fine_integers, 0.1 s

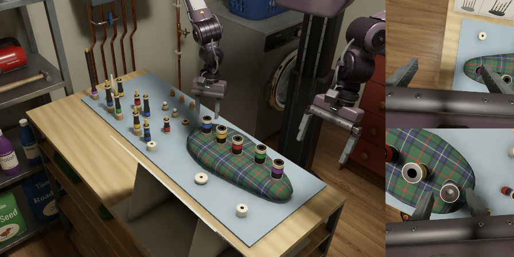R 501 -129 148, 18 8 -98, 38 -93 0, 56. L 611 302 290, 34 -5 -94, -15 -99 0, 110. Base. Camera 1389 499 903, -63 -49 -60, -61 79 0
50143,-12895,14786,-30301,-5958,-3029,5563,61104,30170,28997,30622,-2390,5413,11000,0,0,0

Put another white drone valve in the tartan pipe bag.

49345,-13891,15113,-30327,-5686,-3133,5563,61118,30204,28978,30621,-2389,5413,11000,-1,-6,4
